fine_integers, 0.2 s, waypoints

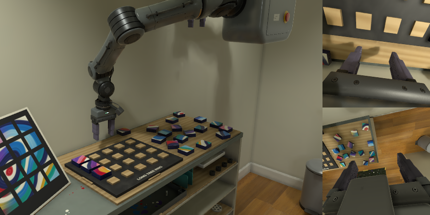R 407 -157 508, 0 0 -100, 0 -100 0, 94. L 418 472 76, 8 0 -100, 5 100 0, 64. Base. Camera -545 1195 577, 63 -71 -31, -75 -66 1
40675,-15697,50805,31403,-10,-11,9400,41788,47221,7595,822,30567,4,6411,0,0,0

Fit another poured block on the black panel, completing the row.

40677,-15699,50829,31405,-12,-9,9400,43833,41451,7245,1145,30250,-56,6411,-2,10,2
